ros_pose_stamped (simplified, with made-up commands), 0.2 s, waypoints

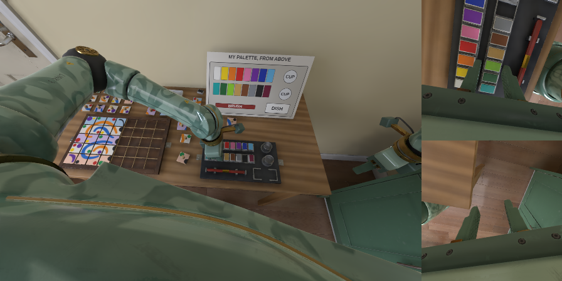R 420 -398 106, 0 -1 -100, 64 -77 1, 44. L 348 59 47, 6 -23 -97, -97 -25 0, 37. Base. Camera 117 20 582, 44 15 -88, 31 -95 0
right_pose: {position: {x: 0.4204, y: -0.3975, z: 0.1063}, orientation: {x: 0.940, y: 0.340, z: -0.001, w: 0.005}}
right_gripper: {position: 0.0439}
left_pose: {position: {x: 0.3478, y: 0.0590, z: 0.0467}, orientation: {x: 0.786, y: -0.607, z: 0.096, w: 0.072}}
left_gripper: {position: 0.0369}
base: {forward: 0.0000, left: 0.0000, turn_left: 0.000}

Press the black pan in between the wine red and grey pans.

right_pose: {position: {x: 0.4204, y: -0.3972, z: 0.1065}, orientation: {x: 0.940, y: 0.340, z: -0.001, w: 0.005}}
left_pose: {position: {x: 0.3625, y: 0.0883, z: 0.0592}, orientation: {x: 0.802, y: -0.582, z: 0.113, w: 0.079}}
left_gripper: {position: 0.0439}
base: {forward: 0.0000, left: 0.0002, turn_left: 0.000}
